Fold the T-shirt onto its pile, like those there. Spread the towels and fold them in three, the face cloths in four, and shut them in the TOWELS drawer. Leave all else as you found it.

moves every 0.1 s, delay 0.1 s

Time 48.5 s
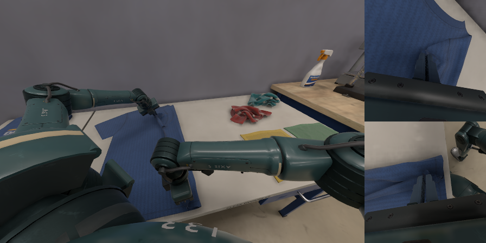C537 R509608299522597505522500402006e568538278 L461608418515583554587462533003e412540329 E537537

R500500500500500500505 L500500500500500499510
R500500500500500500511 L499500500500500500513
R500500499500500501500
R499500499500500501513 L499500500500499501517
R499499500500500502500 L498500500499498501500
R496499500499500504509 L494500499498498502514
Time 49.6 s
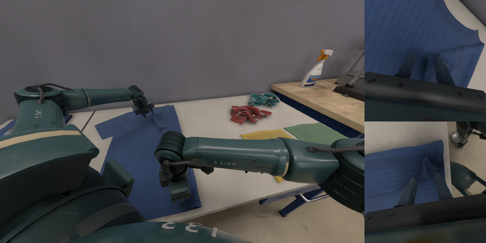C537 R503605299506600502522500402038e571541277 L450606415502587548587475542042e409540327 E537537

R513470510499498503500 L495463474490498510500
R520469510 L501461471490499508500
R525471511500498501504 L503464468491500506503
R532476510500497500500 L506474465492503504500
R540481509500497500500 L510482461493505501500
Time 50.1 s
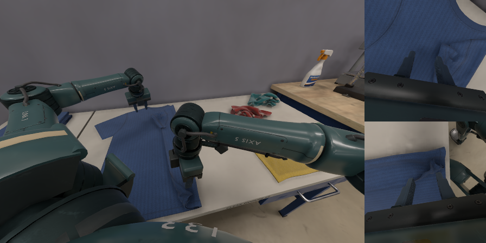C537 R510590304500600500524500403045e579535275 L447588400486593534588496547045e407539324 E537537

R545486507501497499500 L514489461494506499500
R547490504501497498503 L517493464495506498500
R548492502501497497500 L519496466495506498500
R547493500501497496500 L521497470495505498500
R548493498501497495500 L523497472495505498500
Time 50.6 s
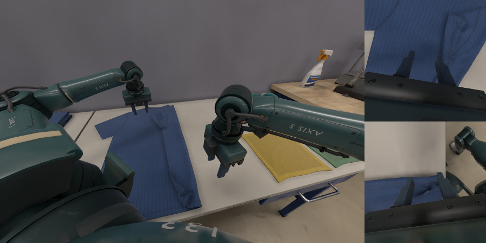C537 R534583307502600501530501405048e596531266 L454582381490596526593500538045e402540319 E537537

R549494496501497495500 L525497474496505498500
R548495495502497495500 L526498477496504499500
R549496494502497495503 L527498479496504499500
R548497493502497495500 L527498480496504499500
R548497492502497494500e512499484 L527498481497504499500e511489511
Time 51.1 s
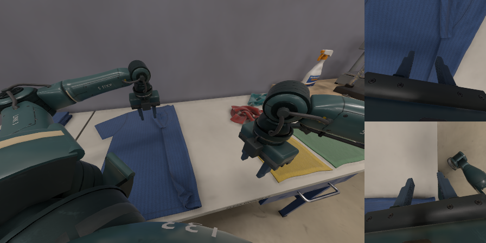C537 R560580305510599505535501406051e611529253 L467581368494598519595500530045e405539322 E537537

R548497491502497494500e521498471 L529499483497504499500e514487512
R548498490503497495500 L529499485497504499500
R548498489503497494500 L530499486497504499500
R547498489503497493500 L530499487497503499500
R547499489503498493500 L530500488497503499500
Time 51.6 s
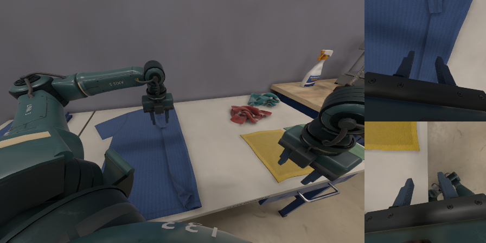C537 R586578300520597510541501409051e622529237 L483580359497599514597500523045e413533330 E537537

R548499488503498494500 L531499489498503499500
R547499488503497494500 L531499490498503500500e525486514
R546500487503497493500 L530499491498503500500
R542500488503498494500 L528500492498503499500
R537500489503498495500 L525500493499503499500
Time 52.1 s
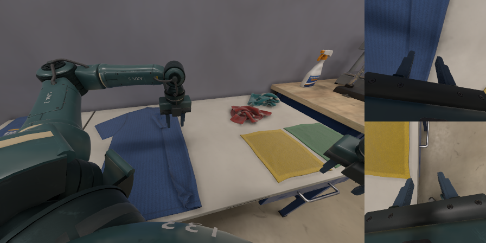C537 R611578293531594516546501411051e629530218 L499580353498599510598500518045e426526337 E537537

R530500492502499495500e503501479 L520500495499502499500
R522500494501499496500e501497486 L515500496
R511499497e501499491 L508500498
hold
hold
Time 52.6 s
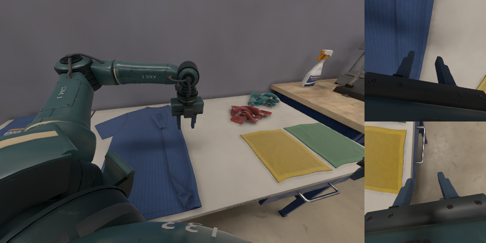C537 R625578289537591520548500412051e631531208 L509580350499600509599500515045e434524341 E537537

R500500500
hold
B500500503
B500500509
B500499516
B500499522
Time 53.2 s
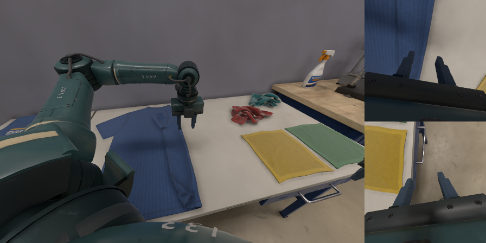C537 R626578289537591520548500412051e631531208 L509579351499600509599499515045e434524341 E537537

B500499528
B500499534
B500499540
B500498545
B500498551
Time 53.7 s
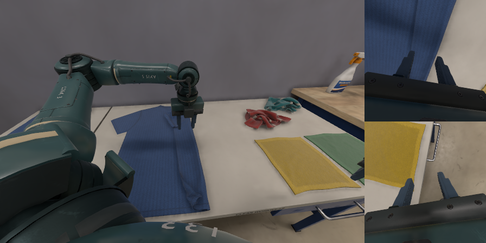C537 R626578289537591520548500412051e631531208 L509579351500600509599499515045e434524341 E537537

B499498556
B499498561
B500498565
B500498569
B500497573
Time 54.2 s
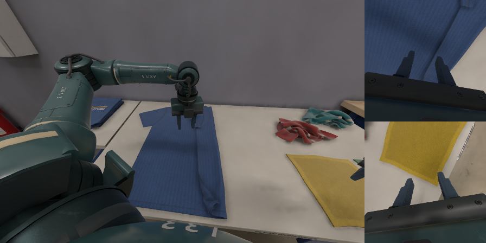C537 R626578289537591520548500412051e631531208 L509579351500600509599499515045e434524341 E537537

B500497577
B500497579
B500497582
B500497583
B500497585
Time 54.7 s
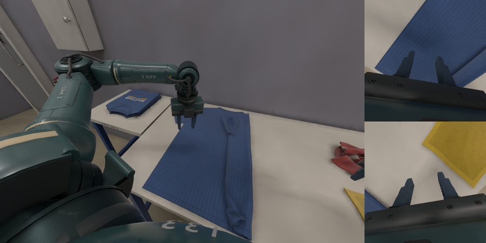C537 R626578289537591520548500412051e631531208 L509580350500600509599499515045e434524341 E537537

B500497585
B500497586
B499497586
B499497586
B500497585
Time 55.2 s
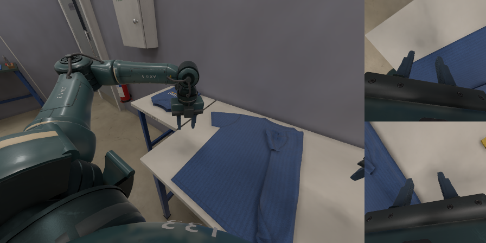C537 R626578289537591520548500412051e631531208 L509580350500600509599499515045e434524341 E537537

B500497582
B500497582
B500497578
B500497575
L500500500 B500498572
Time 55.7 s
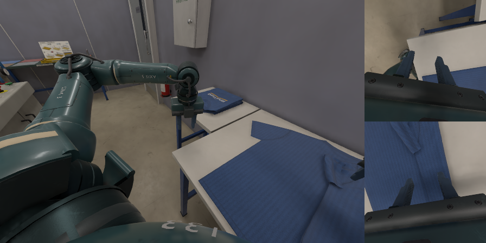C537 R626578289537591520548500412051e631531208 L509579351500600509599499515045e434524341 E537537

B500498569
B500498565
B500498561
B500498555
B499498549
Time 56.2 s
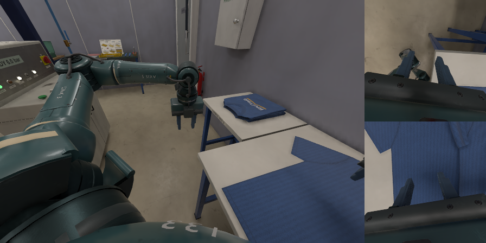C537 R626578289537591520548500412051e631531208 L509579351500600509599499515045e434524341 E537537

B499498544
B500499539
B500499533
B500499527
B500499521
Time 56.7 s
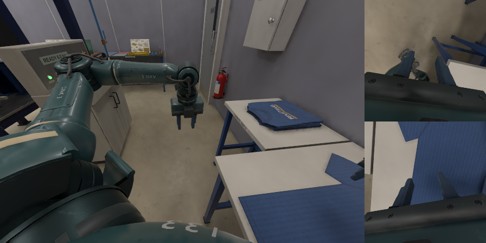C537 R626578289537591520548500412051e631531207 L509580350500600509599499515045e434524341 E537537

B500499514
B500500508
hold
hold
hold
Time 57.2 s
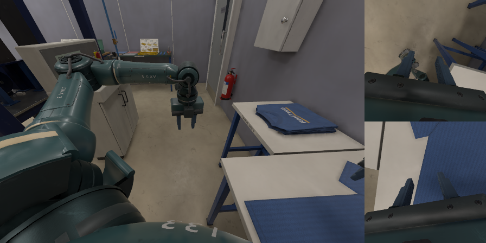C537 R626578289537591520548500412051e631531208 L509579351500600509599499515045e434524341 E537537

E499500
E487501
E463503
E430506
E398508
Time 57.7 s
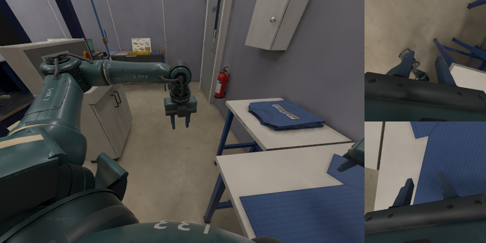C537 R620578299535591523555500416051e632531218 L499579350499600509597499523045e425524335 E532538

E372510
E355511
E349512
E353512
E368511
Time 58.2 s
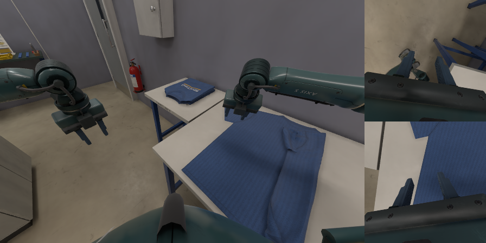C540 R549577358512591540596500472051e611530304 L424578319493600506559499580045e378523259 E492541

E393509
E426506
hold
hold
hold
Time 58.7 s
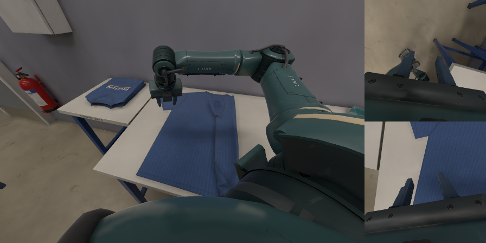C542 R487576365492591541598500518051e567529345 L393578273492600502516499599045e380522199 E465543

hold
hold
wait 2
R498501506501500500500 L505501503500503500500
R497502513502500500497 L510501506500506499497
R495504520503499501500 L516502510499510498500
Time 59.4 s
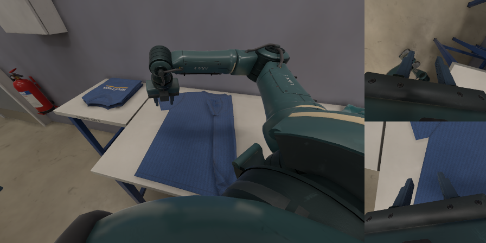C542 R486576366492590542598500519051e565529346 L394578272492600502518499598045e380522198 E464543

R493505525504499501500 L521504513499513498500
R492507530505499501500 L525505516499516498500
R491508532505499502497 L528506517499517498500
R492507532505499502500 L528506517499517497500
R492507533506499502500 L529506516499518497497
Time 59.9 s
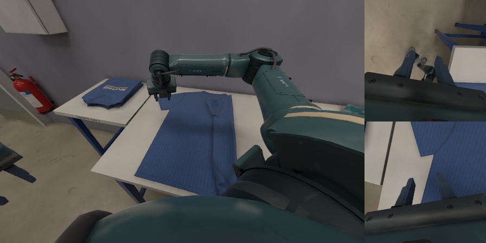C543 R482579381489587549598500521045e563532346 L407580280496600502544500590042e380521208 E464543

R492508532506499501500 L528507515499518498500e504497525
R492509531505499501497 L528508515499517499496
R493509530504500502500 L528509514499517499500
R493509529504500502500e491502501 L528509514500518499500
R493510528504499501500 L527509513500518499500
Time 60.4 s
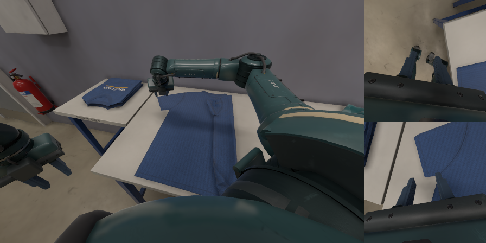C543 R478584398487582556598500522042e558535347 L422585288499600500570500571037e383521223 E464543

R493510528504499501497 L527509513500518499500
R494511527504499501500 L527510512500518499500
R495510526504500501500 L527510511500517500497
R495510526503500501500 L527511511500517500500
R495512525503499501500 L527512511500518500500e513503525
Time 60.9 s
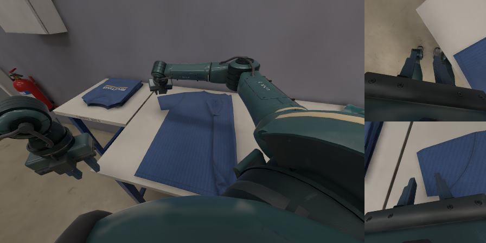C542 R475589413486578561597500523039e552537348 L437589295500600500590500544034e387523237 E464543

R495512525503499501500 L527513510500518500500e514505525
R495513524503500501497 L527513510500518500500e513507523
R495513523503500501500 L526514510500518499500e514508522
R495514522503500501500 L526515509500517499497e515508521
R496514522 L526516508501517500500
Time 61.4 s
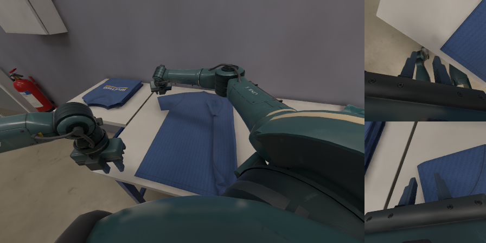C543 R472597426484575565597500524036e543543348 L451597300500600499599500511034e395527251 E464543

R496514521502500501500 L526516507501518500496
R496513519502499501500 L524515507500516500500
R496513517502499501497 L522514506500514500500
R497510513 L516511504501511499500
R498507509 L511508502501508499500
